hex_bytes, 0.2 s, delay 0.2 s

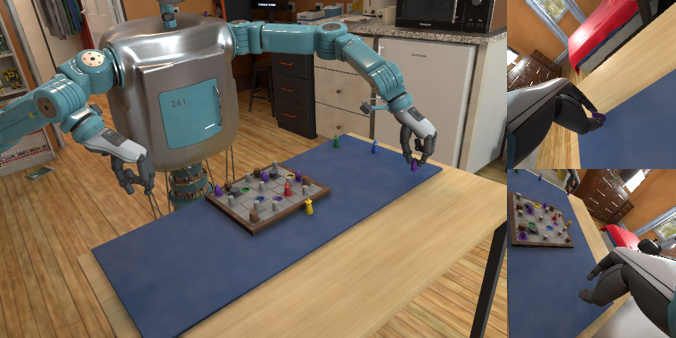R -280 394 688, 0 100 0, 96 0 -28, 12, tips 15 28 124, 15 67 126, 7 43 74. L 363 500 889, 1 100 -1, -69 1 72, 4, tips 15 -33 124, 16 -58 125, 7 -44 68. Base. Camera 1341, -5 48 88, 99 11 0

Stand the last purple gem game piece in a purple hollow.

800800800800800800DE6800800800800800800800800800A2294678C80980085AFFF8097EC7F6800800800800800800800800800
